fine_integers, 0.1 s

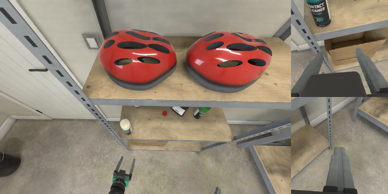R 174 -418 47, 48 -60 -64, -78 -62 0, 0. L 310 112 86, 77 -12 -63, -15 -99 0, 66. Base. Camera 271 2 856, 55 1 -83, 2 -100 0
17376,-41831,4723,22990,-11046,10776,0,31042,11173,8596,27655,-2034,13263,6600,0,0,0

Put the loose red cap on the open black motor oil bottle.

17373,-41825,3797,22992,-11054,10774,0,31044,11172,7721,27651,-2047,13271,6600,-1,0,0
